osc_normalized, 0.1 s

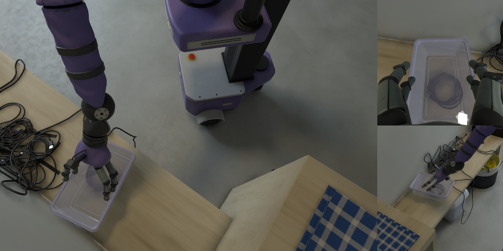R 477 534 101, 37 58 -72, 84 -54 0, 118, tips 18 -68 147, 18 66 147, -18 66 147, -18 -64 148. Camera 214 654 787, -7 -34 -94, -99 17 1

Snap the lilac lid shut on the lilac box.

[0.000, -0.001, -0.026, 0.000, 0.000, -0.001, -0.90, 0.000, 0.000, 0.000, 0.000, 0.000, 0.000, 0.000, 0.007, 0.000, 0.000, -0.009, -0.005]
